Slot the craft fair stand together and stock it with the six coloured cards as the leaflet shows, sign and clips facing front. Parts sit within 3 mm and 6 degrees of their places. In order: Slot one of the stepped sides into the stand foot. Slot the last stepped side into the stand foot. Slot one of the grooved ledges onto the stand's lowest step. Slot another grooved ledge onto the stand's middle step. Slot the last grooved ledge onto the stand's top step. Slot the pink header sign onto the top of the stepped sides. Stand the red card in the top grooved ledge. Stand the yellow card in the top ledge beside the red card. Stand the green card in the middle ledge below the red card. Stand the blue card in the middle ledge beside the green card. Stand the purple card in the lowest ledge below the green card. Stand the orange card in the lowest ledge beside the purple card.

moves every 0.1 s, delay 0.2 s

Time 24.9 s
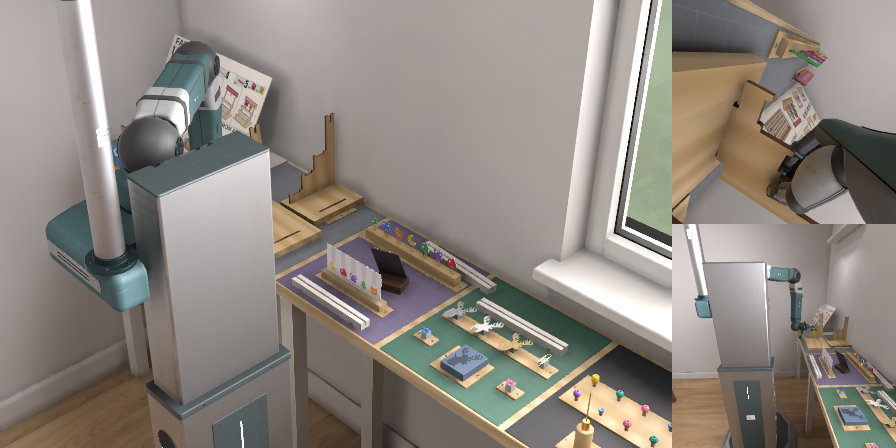C532 R440827818569523569429503570002t515537624i521554625m503553625e424722756

R499496501
hold
R500499500
hold
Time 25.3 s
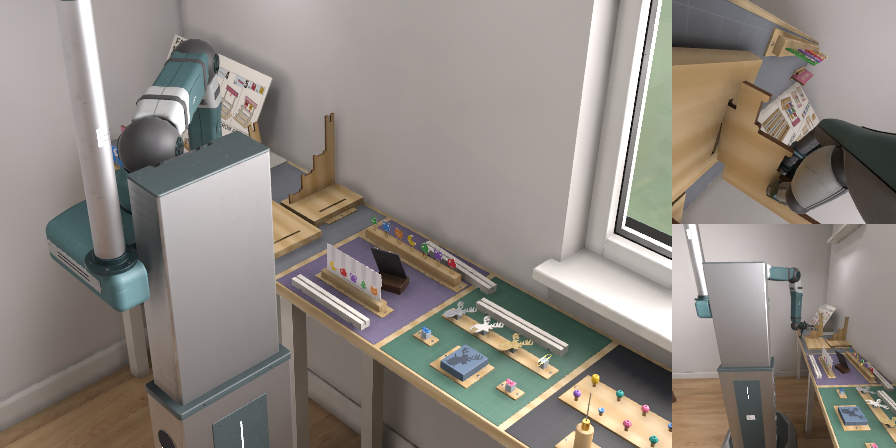C532 R439826819569523569429503570002t515537624i521554625m503553625e424721756

hold
R501500499499501502500
R502500499499501504500
R502499499499502505500
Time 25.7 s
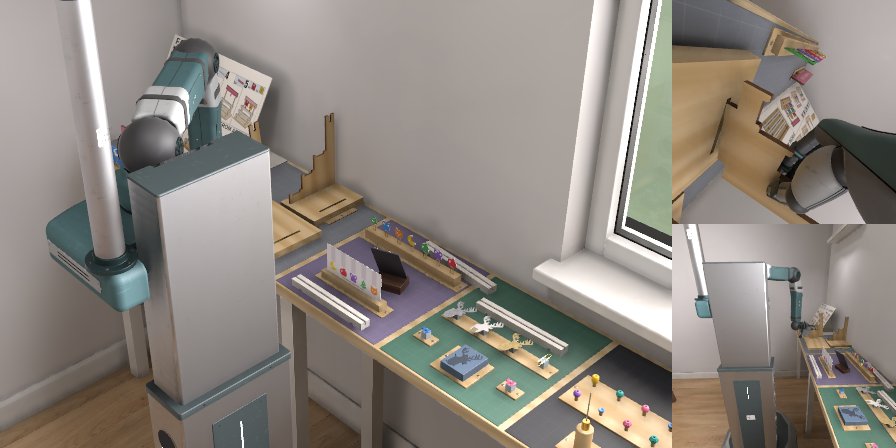C532 R439826819569523569429503570002t515537624i521554625m503553625e424721756

R502500499500502505500
R501500500500501503500t499510497i500494498m501495499
R501500500
hold
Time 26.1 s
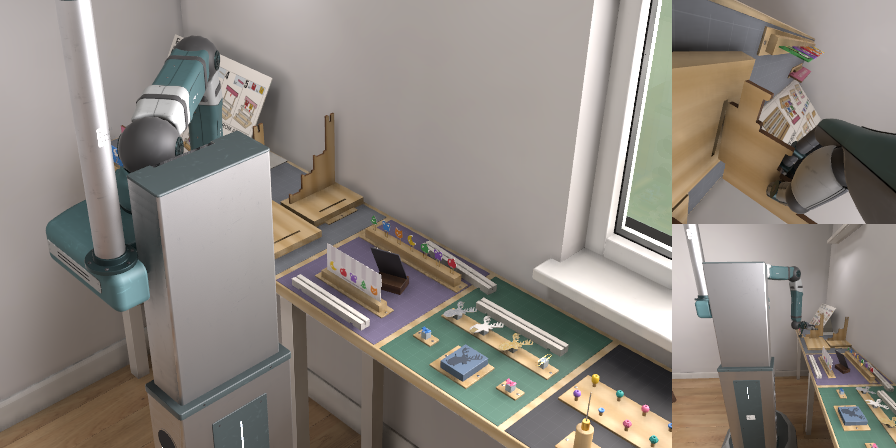C532 R440826818568528567430499571002t515537624i521554625m503553624e424719756

hold
R499499500500500499500
R498499500499499497500
R498499500499499496500
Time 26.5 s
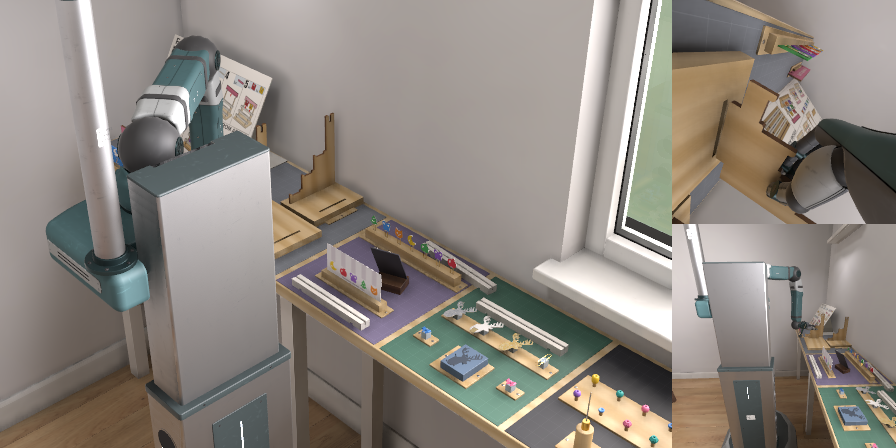C532 R440826818568529567430499572002t515537624i521554625m504553626e424719756

R499500500499499496500
hold
hold
hold
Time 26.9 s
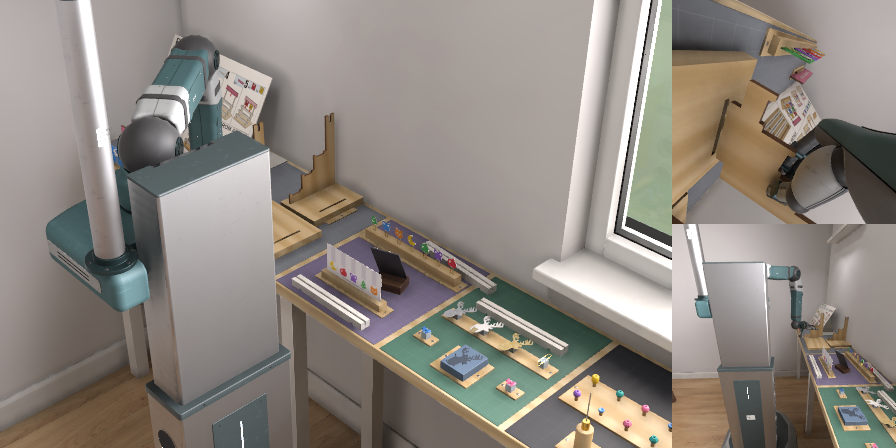C532 R440826818569526568429503571002t515537624i521554625m504553626e424719756

R499500499502500499500
R499501499503499498500
R499502499
R500503500501500499500
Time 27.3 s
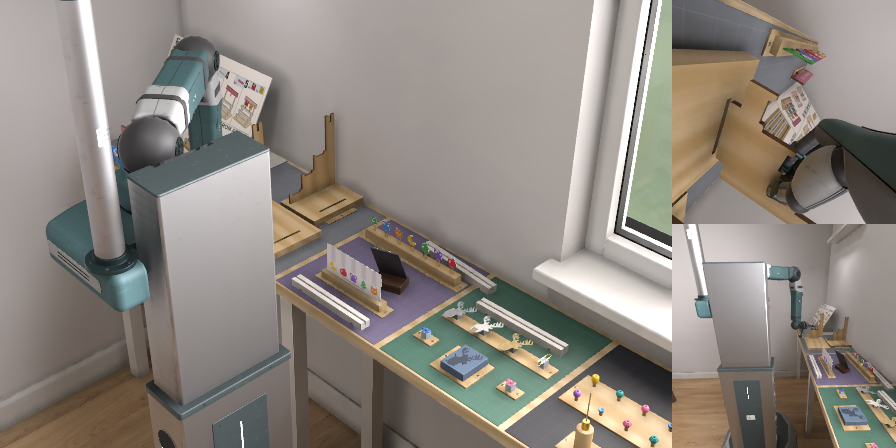C532 R440826818569524568429503570002t515537624i521554625m504553626e424720756

R500503500
R500503500t500511496i499495498m500495497
hold
hold
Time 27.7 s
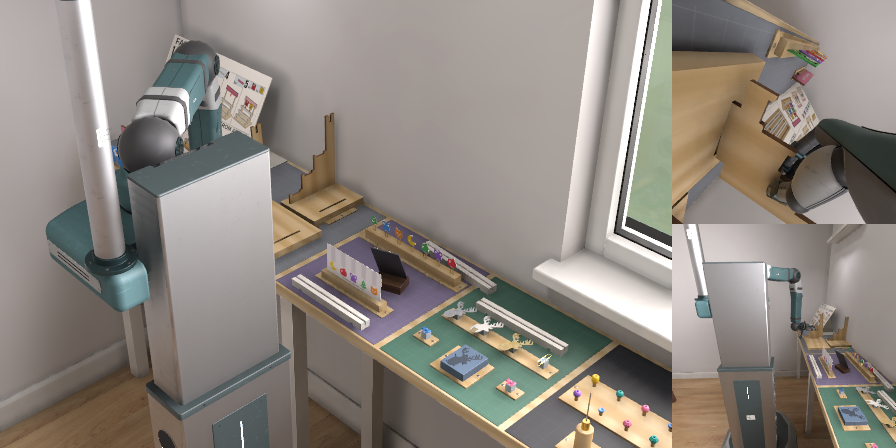C532 R439827818569522569429503570002t515537624i521554625m504553626e424722756

hold
hold
R499500499
R498501498
R499503500499500501500
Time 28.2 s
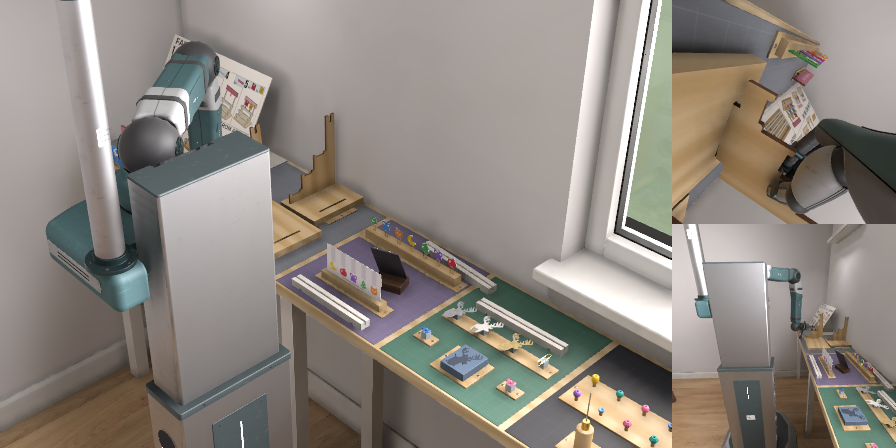C532 R439827818569522569429503570002t515537624i521554625m503553625e424723756

R501505501498500502500
R502505502498501501500
R501506501498500501500
R500505501
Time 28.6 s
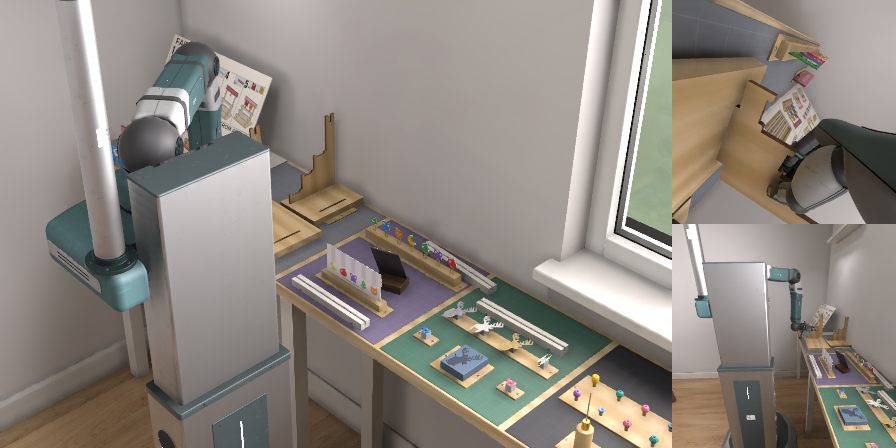C532 R439829818569525568429503570002t515537624i521554625m503553625e424723756

R500504500499500500500
hold
hold
R500500500
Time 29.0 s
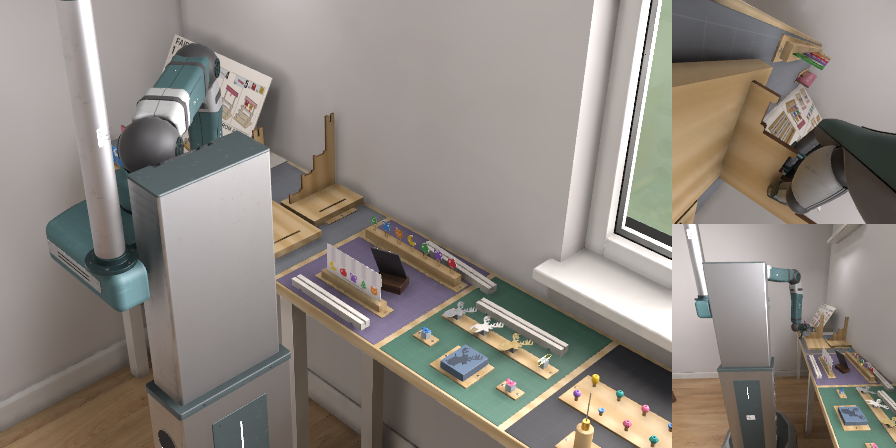C532 R440830819569526568429503570002t514537624i521554625m503553625e424724756

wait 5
R500500500t502511496m501494497
hold
hold
Rt501507498i500497499m500496498
Rt500502500i500499500m500499500
Rt500498500i500502500m500502500
Rt500497500i500504500m500504500
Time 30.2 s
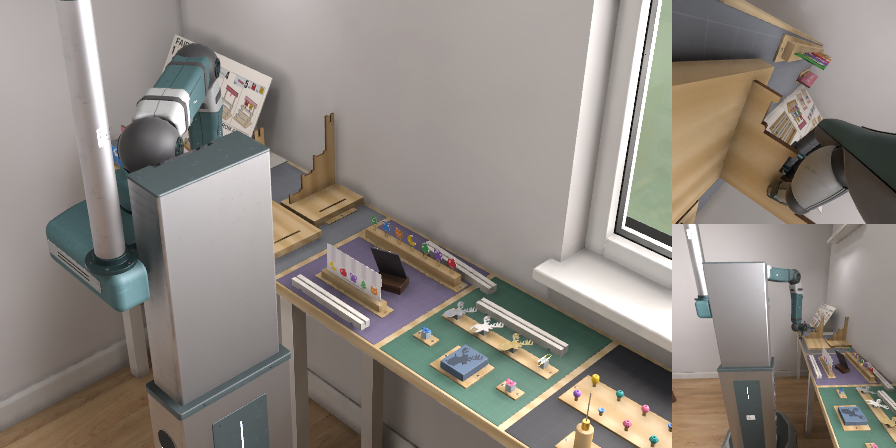C532 R440831819569526568429504570002t515537624i521554625m504553625e424724756

Rt500494500i500508500m500510500
Rt500487500i500514500m500514500
Rt501491500m500512500
Ri500507500
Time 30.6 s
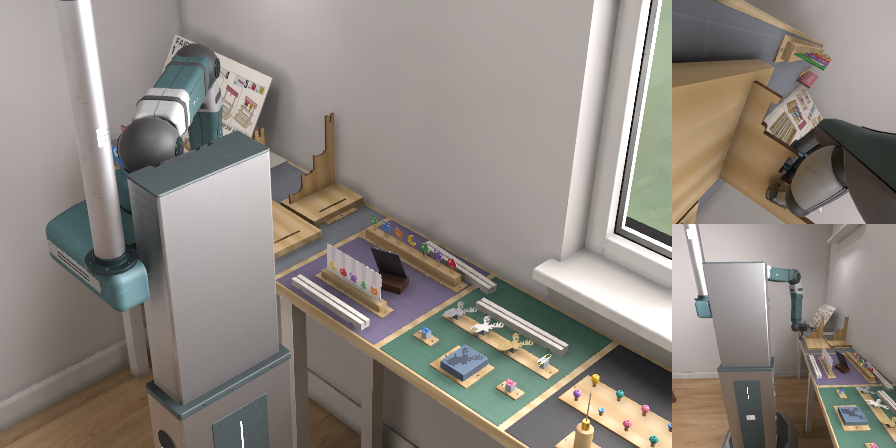C532 R440831819569526568429504570010t514533624i521558625m504558626e424724756

hold
hold
R499500499
R497499496498500502500
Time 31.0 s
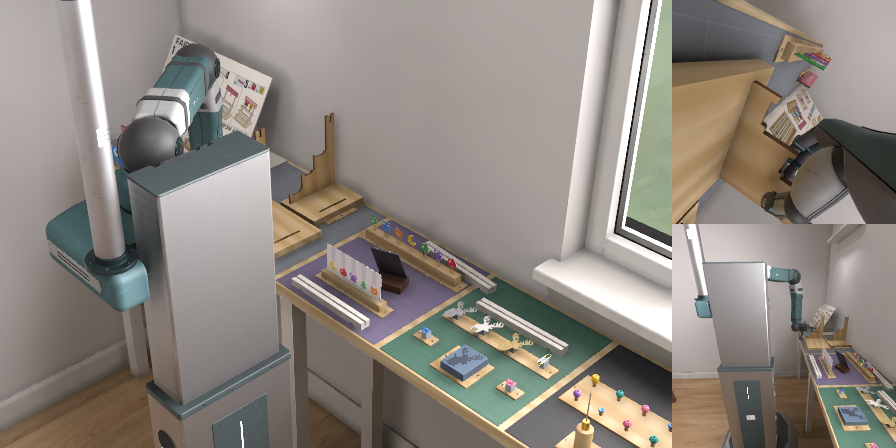C532 R440831819569526568429504570030t515524624i521569625m504569626e424724756

R494498493496500504500
R491496491495500506500
R488494490494500507500
R486493487492500508500
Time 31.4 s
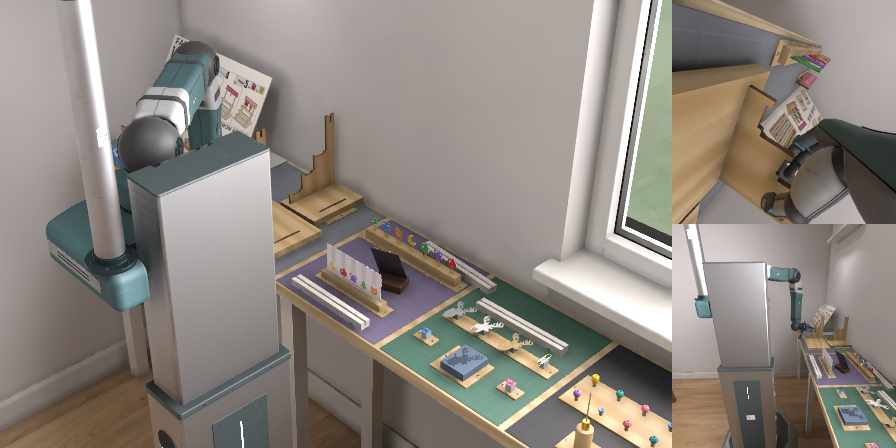C532 R439830817568530567429504570031t515524624i521569625m504570626e423722756

R486491487491501509500
R489488490493501507500
R493488494495501504500
R497492497498500502500
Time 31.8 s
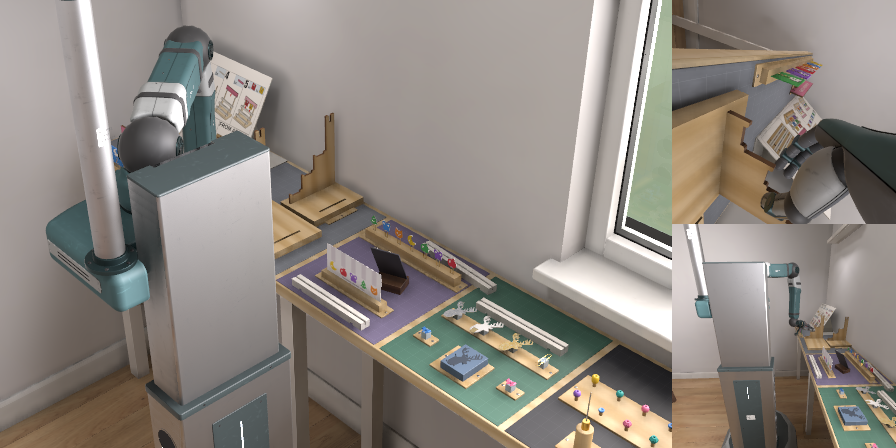C532 R433828812564546562429503570031t515524624i521569625m504570626e420710755

hold
R500500500500500500500
hold
B498500500
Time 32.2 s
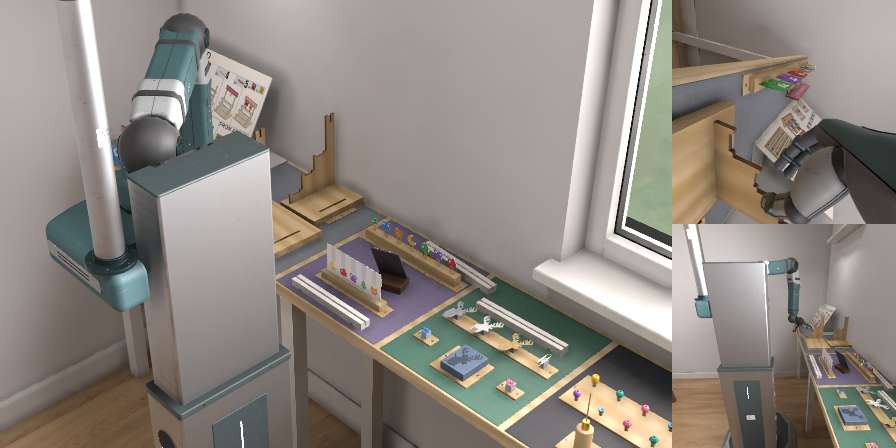C532 R431825810563549561429503570031t515524624i521569625m504570626e420707754

B489500500
B474500500
B458500500
B446500500
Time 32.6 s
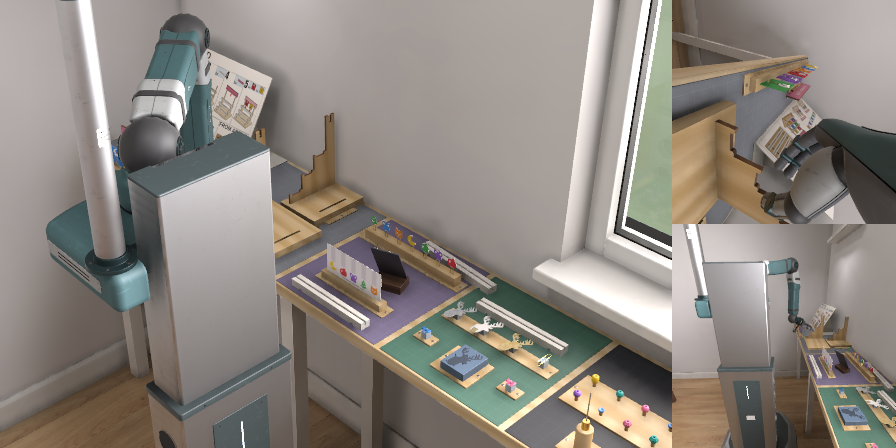C532 R433826809563549561429504570031t515524624i521569625m504570626e423707751

B442500500
B443500500
B451500500
B463500500
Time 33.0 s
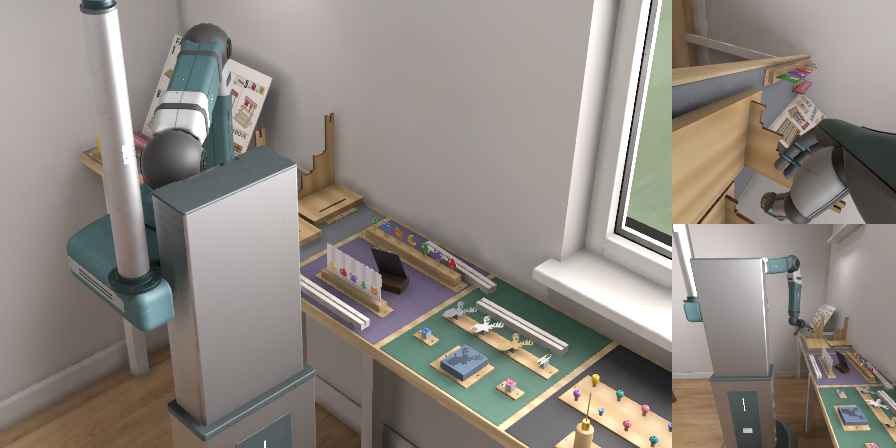C532 R446825794563549561429504570031t515524624i521569625m504570626e434707739

B481500500
hold
hold
hold
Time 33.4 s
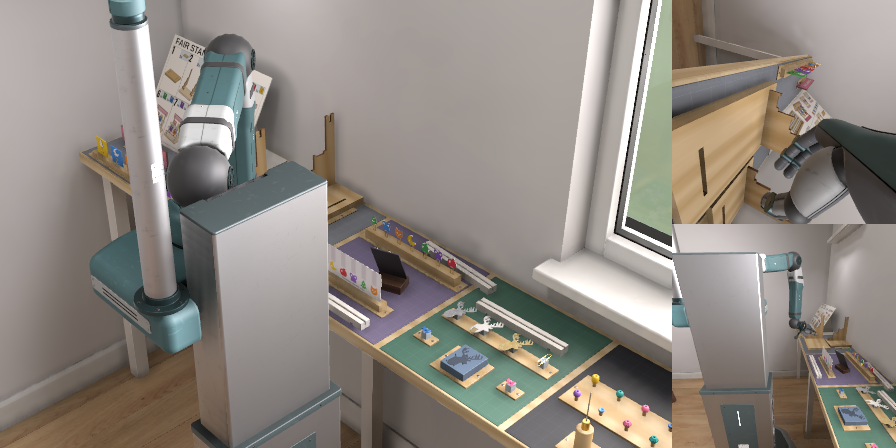C532 R457825782562549561429503570031t515524624i521569625m504570626e445707727

hold
hold
hold
R500500503
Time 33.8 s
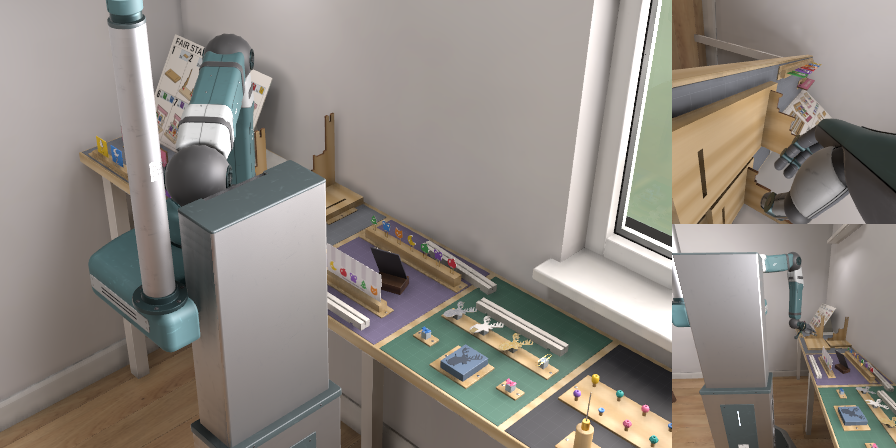C532 R456825783563549561429504570031t515524624i521569625m504570626e445707727

R505500512500501500500
R510501524501501500500
R514503536501502500500
R517503544502502500500
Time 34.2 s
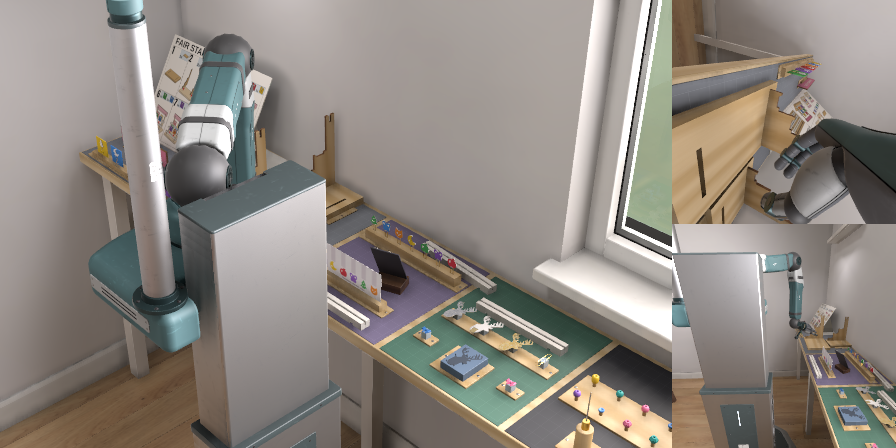C532 R457825785563549561429504571031t515524624i521569625m504570626e445707727

R518502548502502500500
R518502549502502500500
R518502549502502499500
R518502548
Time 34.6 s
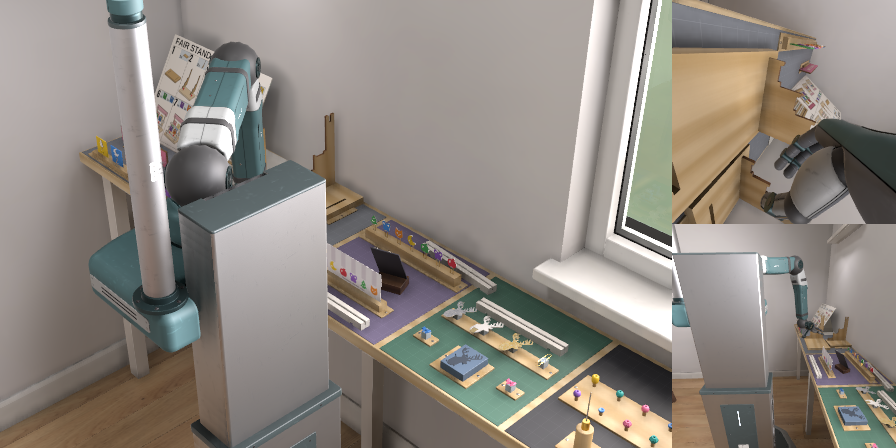C532 R465826805565547560432502573031t515524624i521569625m504570626e449714728

R516502543501501500500
R513501537501501500500
R509501528501501500500
R506501521
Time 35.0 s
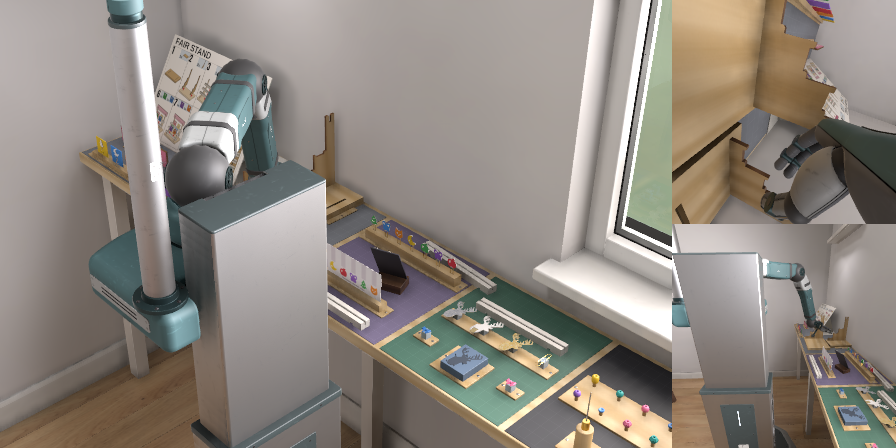C532 R471827821567545559433501575031t515524624i521569625m504570626e451722729

R503501511501500500500
hold
hold
hold
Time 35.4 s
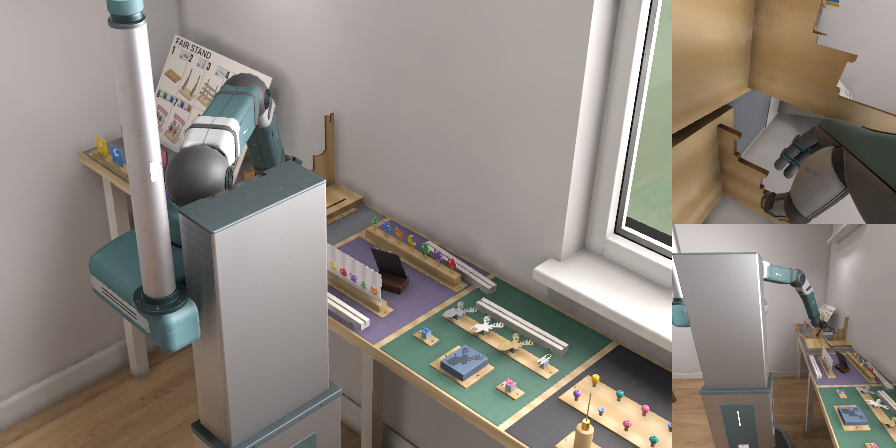C532 R474828831567545559434501575031t515524624i521569625m504570626e451728729

hold
R506503506503500497500
R512505511505500494500
R515507513506500493500
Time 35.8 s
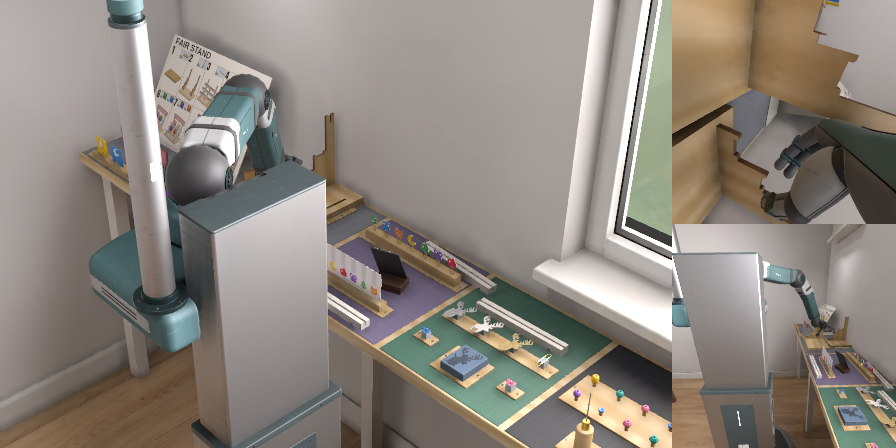C532 R474828831568544559434500575031t515524624i521569625m504570626e451729729

R514505513506500493500
R511505510506500494500
R508503507504500495500
R506503505503500496500
